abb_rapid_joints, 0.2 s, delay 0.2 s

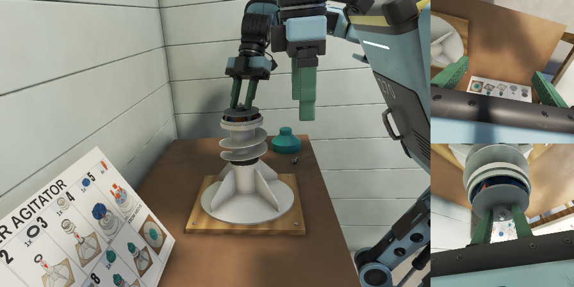R joints 135 38 -103 120 -87 56 -158, 463 -58 298, 23 41 -88, -87 50 0, 34. L joints 11 131 35 131 130 -75 53, 341 265 380, 0 0 -100, 0 100 0, 110. Torso joints 418. Base. Camera 394 762 507, 17 -92 -36, -99 -14 -9
T_ROB_R: MoveAbsJ [135.1,38.5,-103.2,119.6,-87.0,55.7,-157.7], vmax, fine, tool0;
T_ROB_R: g_MoveTo 33.6;
T_ROB_L: MoveAbsJ [11.0,130.7,34.6,130.7,129.6,-75.3,53.2], vmax, fine, tool0;
T_ROB_L: g_MoveTo 110.0;
Set_torso [417.7];
Set_base [0.0,0.0,0.0];

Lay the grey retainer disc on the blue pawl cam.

T_ROB_R: MoveAbsJ [135.5,38.5,-102.6,119.2,-86.2,56.2,-158.2], vmax, fine, tool0;
T_ROB_R: g_MoveTo 41.8;
Set_base [0.2,-0.1,0.0];
